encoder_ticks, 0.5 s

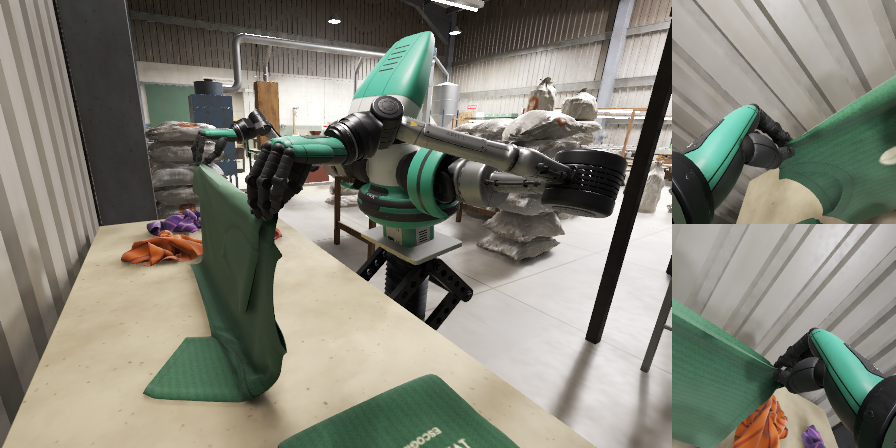R joints 72 75 -38 124 51 -67 47, 552 -285 1154, 51 -1 -86, 86 0 51, 0, tips 17 38 125, 22 52 126, 2 47 125, -12 47 122, -28 48 109. L joints -9 96 37 121 61 -51 47, 551 336 1155, 51 1 -86, -86 -1 -51, 0, tips 16 -37 125, 21 -52 126, 6 -51 126, -13 -47 122, -28 -49 109. Torso joints 227. Base. Camera 678 773 1268, -47 -84 -29, -88 48 1
2865,2904,1616,3462,2625,1287,2586,0,17,38,125,22,52,126,2,47,125,-12,47,122,-28,48,109,1948,3139,2472,3423,2742,1470,2586,0,16,-37,125,21,-52,126,6,-51,126,-13,-47,122,-28,-49,109,227,0,0,2048

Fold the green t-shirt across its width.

2865,2907,1617,3466,2631,1280,2588,0,21,77,103,18,27,114,5,38,120,-12,47,122,-28,48,109,1950,3136,2472,3427,2745,1464,2581,0,20,-78,103,18,-27,114,5,-38,119,-12,-46,122,-28,-49,109,227,0,0,2048
